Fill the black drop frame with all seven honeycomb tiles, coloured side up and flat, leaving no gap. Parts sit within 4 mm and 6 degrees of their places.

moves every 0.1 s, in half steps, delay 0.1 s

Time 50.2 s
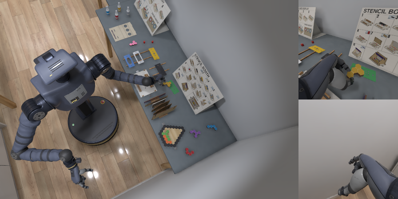C570 R436837236565575485485494401059t515496624i515596626m506543574r490540566l479539559e330824275 L564868420558580482470500405009t515471624i516438626m507455563r490458556l478458551e454850428

hold
L502480499
L508458493500502500500
L522438483500504500500
L536428471500504500500t502489497i501512496r500499500e564492492
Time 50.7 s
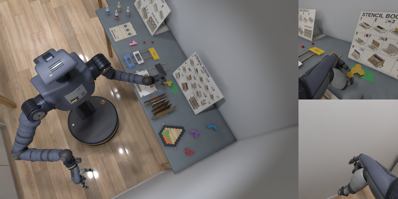C570 R436837236565575485485494401059t515496624i515596626m506543574r490540566l479539559e330824275 L565862419558579481469500405009t515471624i516438626m507455563r490458556l478458551e455850428

L550430454500506500500e582490482
L560442440500506500500e589488468
L565456431500506500500e587484457
L565464422500506500500e580480452
L559474415500508500500e569480448
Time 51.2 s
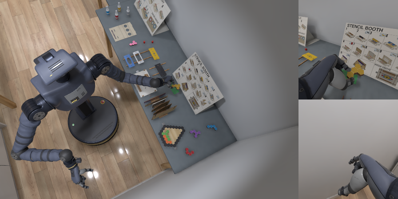C570 R436837236565575485485494401059t515496624i515596626m506543574r490540566l479539559e330824275 L580847404557580478464500407010t516471624i515438625m507455563r490457556l478458551e476847421

L552482410500508500500e558480445
L542488405500508500500e547480441
L534492402499508498500e538482440
L523498398499508498500e529484438
L513502396500508500500e520486438
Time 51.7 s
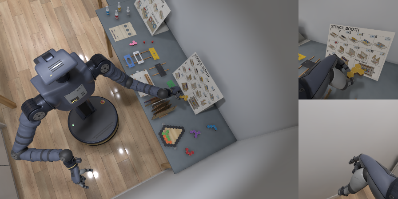C570 R436837236565575485485494401059t515496624i515596626m506543574r490540566l479539559e330824275 L592843379555580474458500409010t516471624i515438625m507455563r490457556l478458551e491842406

L502508395500508500500e510488441
L492514396499508498500e501492443
L483522398499508498500e492498448
L476530402500508500500
L468540408500508500500
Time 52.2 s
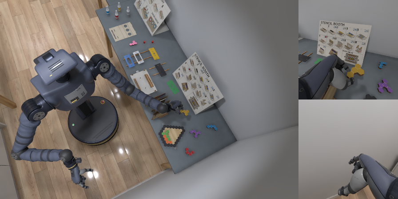C570 R436837236565575485485494401059t515496624i515596626m506543574r490540566l479539559e330824275 L591847351553579471451500413010t516471624i515438625m507455563r490457556l478458551e494839390

L464550415500508500500e485502473
L466564427t500489497e491502489
L469576440497504500500e496502498
L475586456498506501500e495504504
L484586472e493504501
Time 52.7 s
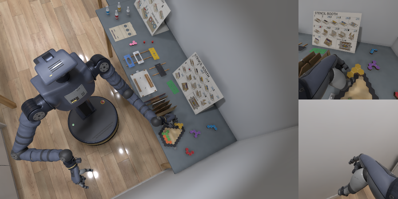C570 R436837236565575485485494401059t515496624i515596626m506543574r490540566l479539559e330824275 L582863331552579468447500415010t516471624i515438625m507455563r490457556l478458551e490840384

L491570487
L496550495500502500500
L498526501
L498508501
hold
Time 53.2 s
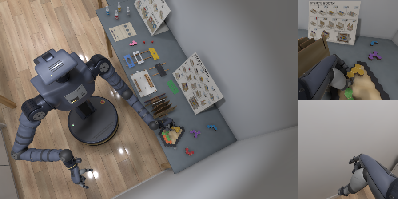C570 R436837236565575485485494401059t515496624i515596626m506543574r490540566l479539559e330824275 L581877328551580467445500416010t516471624i515438625m507455563r490457556l478458551e489840383

hold
hold
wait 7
L499504493499502496500
L497510487499502490500e504498505
L496514490e508496506
